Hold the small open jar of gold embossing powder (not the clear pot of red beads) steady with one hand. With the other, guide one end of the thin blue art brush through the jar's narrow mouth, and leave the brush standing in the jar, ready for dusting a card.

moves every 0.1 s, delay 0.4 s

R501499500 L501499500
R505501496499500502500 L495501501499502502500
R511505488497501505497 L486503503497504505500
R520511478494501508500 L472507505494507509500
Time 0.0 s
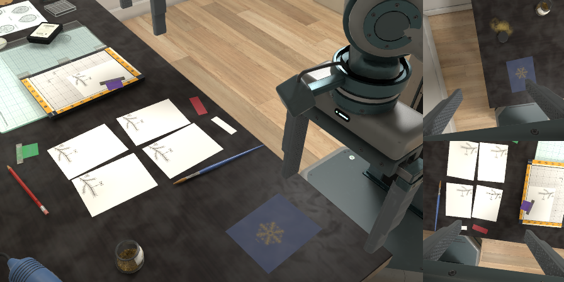C544 R464601449500600500442500581128e493546528 L535605333500600500442500581128e617558320

R529516469492501511490 L460511507492510513497
R535522463490502513500 L450515509491512516500
R538525460490502514485e497504490 L446518510491513518496
R539528460490502514500e497502484 L444520510491513519500
R539529461490501514483 L443522511491513519494
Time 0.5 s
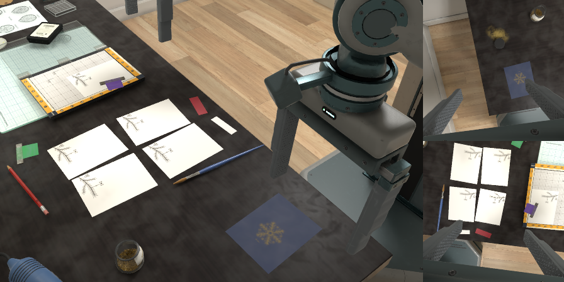C544 R468604444494600496443500582115e493547529 L529607334494600496446500584128e616559321

R538531463490501513500 L443525512492514519500
R537534464490501513483 L443526512493514520495
R535536465491501512500 L444528512494514521500
R533538465491501513485 L446530512495513521496
R531540466491501513500 L449531512496513521500
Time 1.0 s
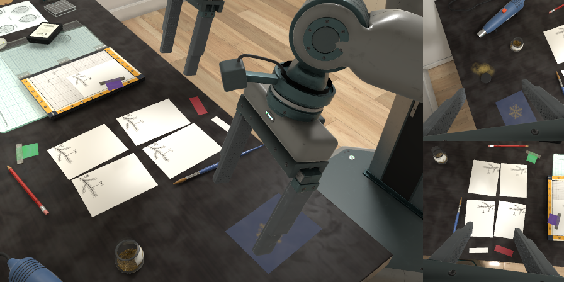C544 R484616427472595483445499584083e492548524 L506616338468594487463500593115e609565323

R528543468491501514495 L451533512496513521500
R522546471491502514500 L454535511497514521500
R516549474490502514500e501544448 L458536511498514521500
R509546480491501512500 L465535508499512520500
R503539486493501510500 L474531506499510517497
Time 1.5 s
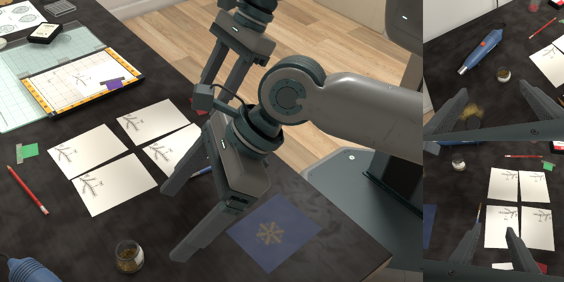C544 R497632412454584472447499585046e490554506 L482629343440579489483500598106e604578325

R500526493496500507500 L484522504500506512500
hold
L498503502500501503500
hold
hold
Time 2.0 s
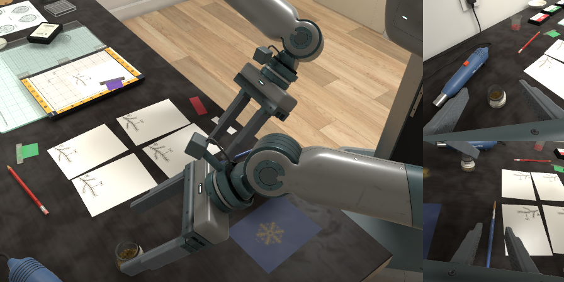C544 R502652403439571464449500586046e490571486 L466643347420560500501500600103e603597328

hold
R500499500 L501499500
hold
hold
hold
hold
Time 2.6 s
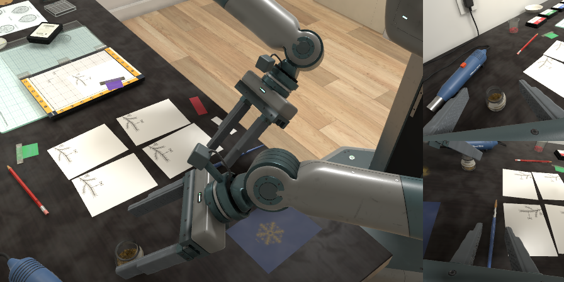C544 R502654402438569463449500586046e490575484 L465646347418557502502500600103e603601329

hold
R501499501 L501498501
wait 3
R498501500 L499506502
R496503499500499500496 L497515502500501500493
R494506498 L495523503
R494509498499499500497 L494525502500500500494
R496509497 L495523501
R497508498500500500490 L496519501500500500479
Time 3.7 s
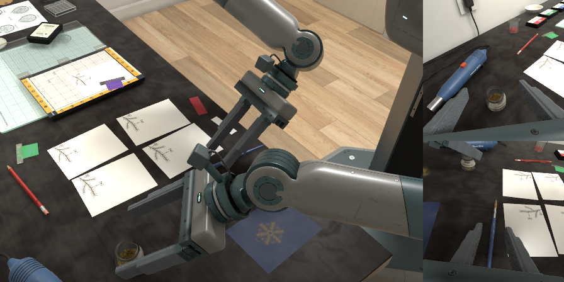C544 R502654402438569463449500586046e490575484 L464646347418557502502500600103e603601329

R499505499 L498511501
R500503499 L500505501
hold
hold
hold
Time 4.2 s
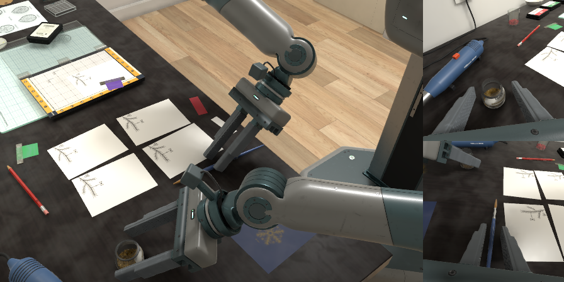C544 R499658401438569463448500586030e490577485 L462656348418558502503500600074e601606332

R501499501500500500477 L501499501500500500468
hold
hold
hold
hold
R500499500499500500497 L501499500500500500494
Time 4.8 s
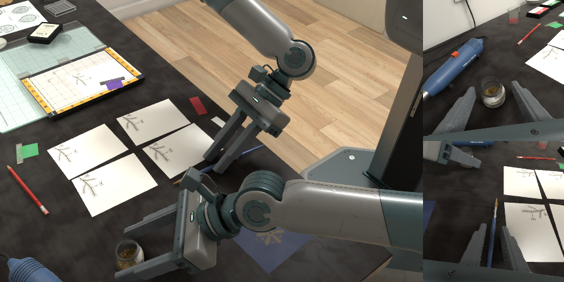C544 R499659401438570463448500586028e490578485 L462657348418558502503500600060e600607332

hold
hold
R501499500500500500500
L501499501
R501497501
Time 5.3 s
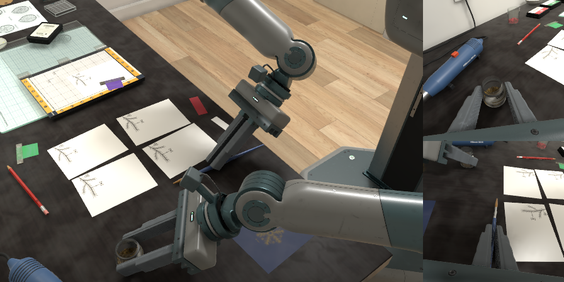C544 R499659401438570463448500586008e490578485 L462657348418558503503500600046e600607332

R503488502501501499500
R504477504502502496500 L501500501
R502466504505505491500
R499462504507508486500
R494462501508510482500
R491466498507510479500
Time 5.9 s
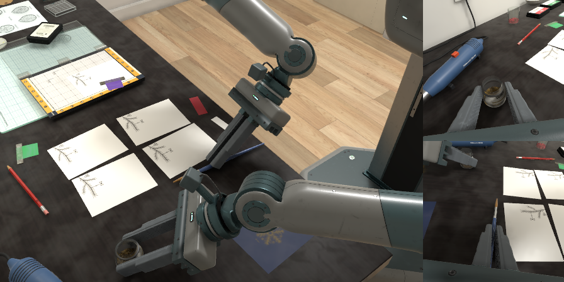C544 R499657401439570463449500586008e490577485 L462657348418558502503500600046e600607332

R488470495506511478500
R486473493504511478500
R485476491503511478500
R484478490501511478500
R483480488499510478500
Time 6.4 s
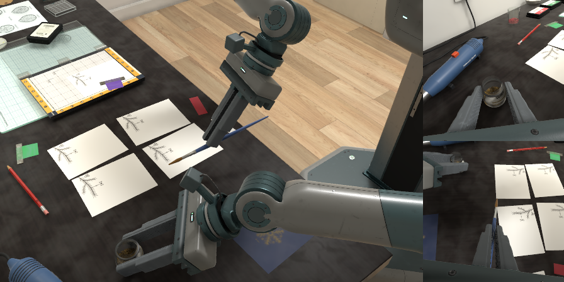C544 R497642402453585478460502592008e490564489 L462657348418557502503500600046e600607332

R482482487498511479500
R482483485496511479500
R482484484495512480500
R482486482494512480500
R482486481493512481500
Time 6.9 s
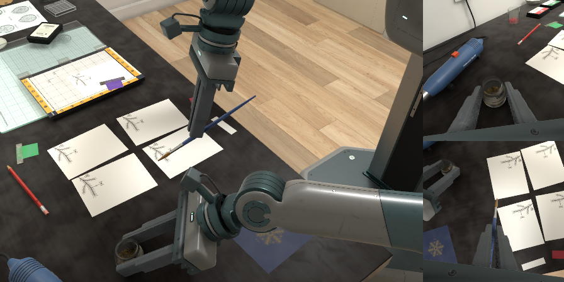C544 R490633397481597486477510597008e491560491 L462657348418557502503500600046e600607332

R482487479492512481500
R482488478491512482500
R482490477489512483500
R483491476488513483500
R484491474487513484500
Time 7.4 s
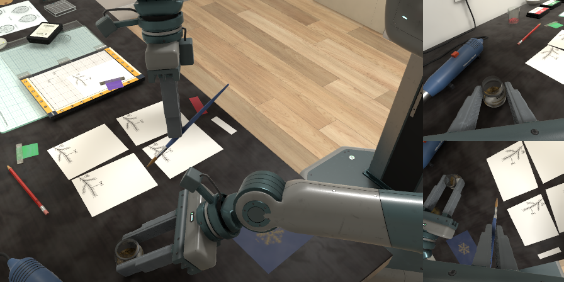C544 R482626390508597479499521598008e490565488 L462657348418557502503500600046e600607332

R486492473487514484500
R487494471487514485500
R488496469486514486500
R492498466485514487500
R495499465485514488500
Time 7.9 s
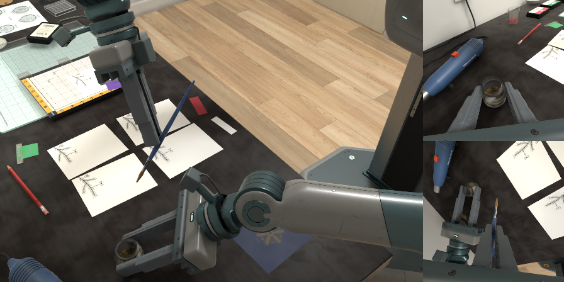C544 R474622379528588461524533591008e491572484 L462657348418557502503500600046e600607332

R500502467487512490500
R503502472489510493500
R504502482493506496500e502511497
R503501492496503498500
hold
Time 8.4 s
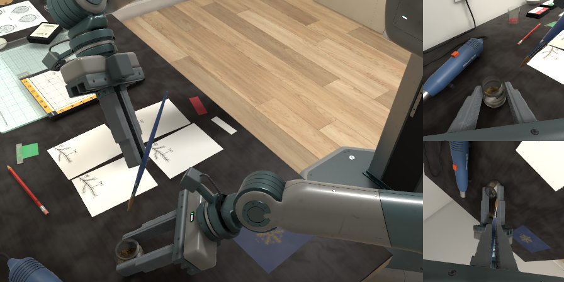C544 R470621365534571438549543576008e492581480 L462657348418557502503500600046e600607332

hold
hold
hold
hold
R502499500
